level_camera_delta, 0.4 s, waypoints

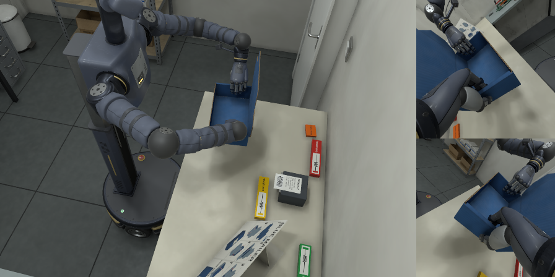R 97 1215 879, 0 100 1, 0 -1 100, 5, tips 15 37 124, 21 57 125, 4 56 125, -13 53 121, -28 53 109. L 129 1202 1145, 0 100 0, 13 0 99, 4, tips 15 -35 124, 21 -55 126, 4 -55 126, -12 -55 122, -28 -55 109. Base. Camera 1437, 1 81 59, 100 -1 0

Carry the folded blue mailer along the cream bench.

R499500500500500500495t501515494i499491497m500495497r501494498l500500500 L499500500500500500496t502480492i500512495m501506498r500503499l500501500 B507499362
